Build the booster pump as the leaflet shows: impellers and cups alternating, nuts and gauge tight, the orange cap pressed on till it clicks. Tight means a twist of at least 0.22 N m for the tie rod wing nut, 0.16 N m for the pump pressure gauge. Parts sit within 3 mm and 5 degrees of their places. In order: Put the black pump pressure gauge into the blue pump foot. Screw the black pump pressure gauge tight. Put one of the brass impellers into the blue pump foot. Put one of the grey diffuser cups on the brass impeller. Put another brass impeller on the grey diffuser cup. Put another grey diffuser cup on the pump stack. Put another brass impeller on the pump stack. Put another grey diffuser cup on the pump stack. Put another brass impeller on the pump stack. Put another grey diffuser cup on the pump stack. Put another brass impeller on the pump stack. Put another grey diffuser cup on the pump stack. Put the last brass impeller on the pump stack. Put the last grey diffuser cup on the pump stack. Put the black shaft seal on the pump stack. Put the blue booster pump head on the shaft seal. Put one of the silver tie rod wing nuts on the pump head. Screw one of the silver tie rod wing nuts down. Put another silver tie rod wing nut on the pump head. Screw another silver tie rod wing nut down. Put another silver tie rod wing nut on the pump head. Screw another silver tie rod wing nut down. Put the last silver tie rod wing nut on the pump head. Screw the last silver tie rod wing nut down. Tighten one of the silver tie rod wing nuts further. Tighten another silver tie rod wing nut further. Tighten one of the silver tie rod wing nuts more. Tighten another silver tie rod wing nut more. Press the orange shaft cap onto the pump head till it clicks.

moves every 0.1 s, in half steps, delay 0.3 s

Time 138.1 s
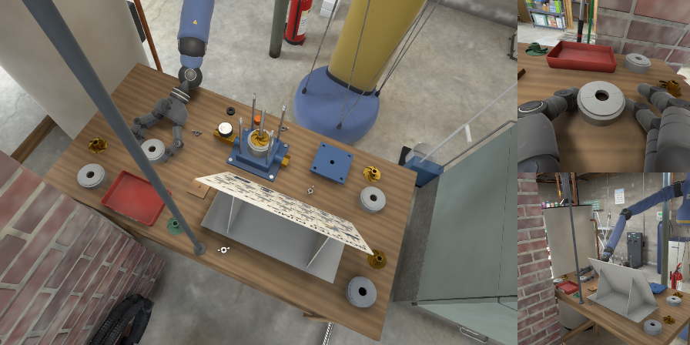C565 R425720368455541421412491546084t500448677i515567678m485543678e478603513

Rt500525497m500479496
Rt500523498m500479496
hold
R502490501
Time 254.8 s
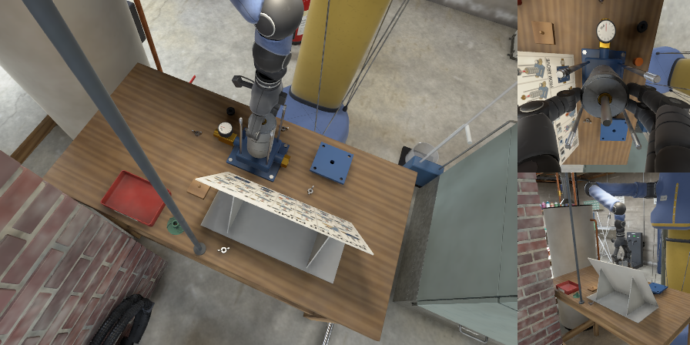C565 R511678369500600503540497592070t500453676i515546678m485546677e435545427

R503500499
R503500497
R506500500
R509500505
R506500507
R503500508
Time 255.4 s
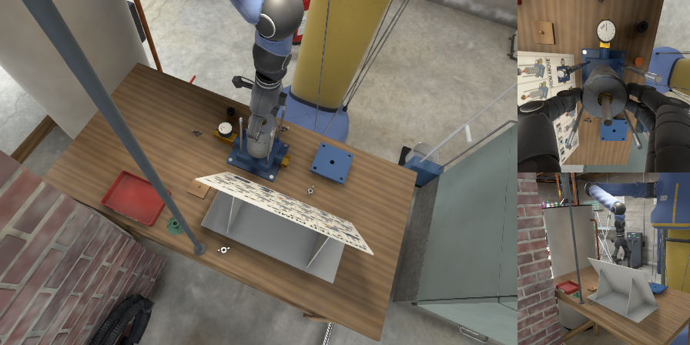C565 R511678368500600504540497592070t500453676i515546678m485546677e436545426

R501500509
R497500507
R496500505
R496500500
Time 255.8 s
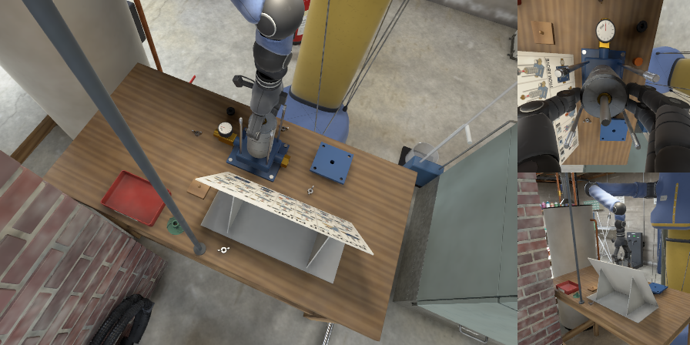C565 R511678369499600503540497592070t500453676i515546678m485546677e435545427

R497500497
R502500494
R506500496
R507500498
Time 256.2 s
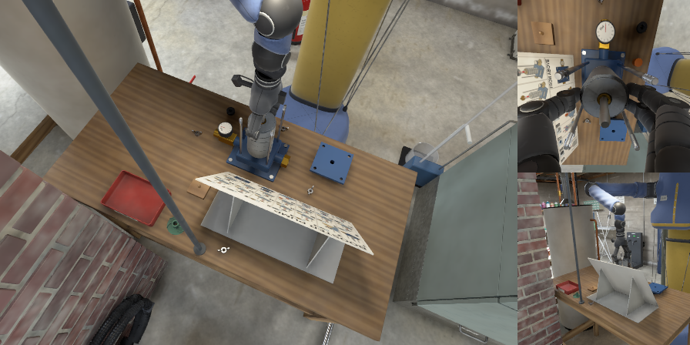C565 R511678369500600503539497592070t500453676i515546678m485546677e435545427

R506500502
R504500506
hold
hold
